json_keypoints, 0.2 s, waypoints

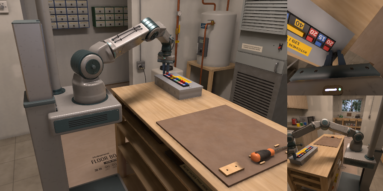R 659 335 80, 1 1 -100, -60 80 0, 15. Base. Camera -120 -970 521, 39 84 -38, 91 -42 0
{"arm": {"points": [658.3, 333.7, 199.8, 670.0, 320.8, 79.8, 648.9, 348.7, 79.9]}, "base": [0.0, 0.0, 0.000]}

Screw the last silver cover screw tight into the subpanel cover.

{"arm": {"points": [658.5, 332.9, 197.8, 665.6, 325.9, 77.8, 653.5, 341.9, 77.8]}, "base": [0.1, 0.0, 0.000]}
